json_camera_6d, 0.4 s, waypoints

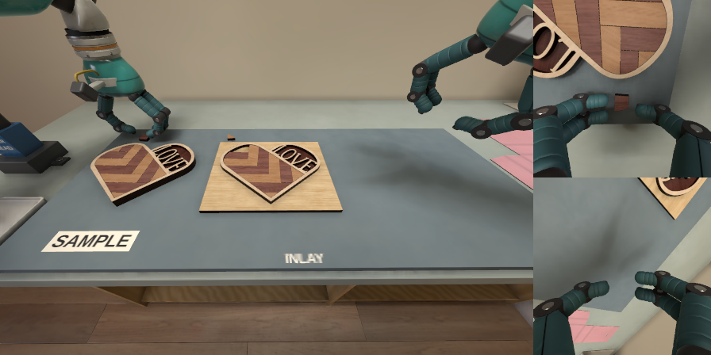R 250 -86 255, 1 45 89, -58 -72 37, 31, tips 0 -25 130, 12 23 131, -12 23 131. L -274 -97 397, -2 70 71, -100 -5 2, 32, tips 0 25 129, 12 -24 131, -12 -24 131. Base. Head 0 45. Camera 238, 0 -71 -71
{"right": {"position": [0.250, -0.086, 0.255], "rotation": [-0.811, 0.528, -0.253, -0.585, -0.722, 0.370], "gripper": 0.031, "thumb": [0.000, -0.025, 0.130], "index": [0.012, 0.023, 0.131], "middle": [-0.012, 0.023, 0.131]}, "left": {"position": [-0.274, -0.097, 0.397], "rotation": [-0.047, 0.713, -0.700, -0.999, -0.048, 0.018], "gripper": 0.032, "thumb": [0.000, 0.025, 0.129], "index": [0.012, -0.024, 0.131], "middle": [-0.012, -0.024, 0.131]}, "base": [0.000, 0.000, 0.000], "head": [0.000, 0.787]}

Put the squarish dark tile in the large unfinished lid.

{"right": {"position": [0.310, -0.083, 0.248], "rotation": [-0.725, 0.633, -0.269, -0.687, -0.640, 0.344], "gripper": 0.031, "thumb": [0.000, -0.025, 0.130], "index": [0.012, 0.024, 0.131], "middle": [-0.012, 0.024, 0.131]}, "left": {"position": [-0.274, -0.097, 0.397], "rotation": [-0.048, 0.713, -0.699, -0.999, -0.049, 0.018], "gripper": 0.032, "thumb": [0.000, 0.025, 0.129], "index": [0.012, -0.025, 0.131], "middle": [-0.012, -0.025, 0.131]}, "base": [0.000, 0.000, 0.000], "head": [0.014, 0.771]}
